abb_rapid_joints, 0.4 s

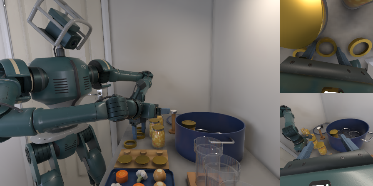R joints 73 23 -79 81 -42 37 -68, 512 111 224, -1 97 -23, 100 1 0, 90. L joints 71 69 -99 132 -112 75 67, 302 254 15, -1 -1 -100, 2 -100 1, 65. Torso joints 415. Base. Camera 853 -400 392, -62 76 -17, 78 63 -4
T_ROB_R: MoveAbsJ [72.9,22.8,-78.6,81.1,-42.1,37.2,-67.7], vmax, fine, tool0;
T_ROB_R: g_MoveTo 89.6;
T_ROB_L: MoveAbsJ [71.4,69.4,-98.8,131.7,-111.9,74.9,66.5], vmax, fine, tool0;
T_ROB_L: g_MoveTo 65.2;
Set_torso [415.3];
Set_base [0.0,0.0,0.0];

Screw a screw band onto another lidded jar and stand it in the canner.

T_ROB_R: MoveAbsJ [73.4,23.2,-78.1,81.0,-41.7,38.4,-67.6], vmax, fine, tool0;
T_ROB_R: g_MoveTo 99.6;
T_ROB_L: MoveAbsJ [72.5,69.9,-97.9,132.7,-110.4,76.2,66.5], vmax, fine, tool0;
T_ROB_L: g_MoveTo 56.2;
Set_base [0.0,-0.3,0.0];
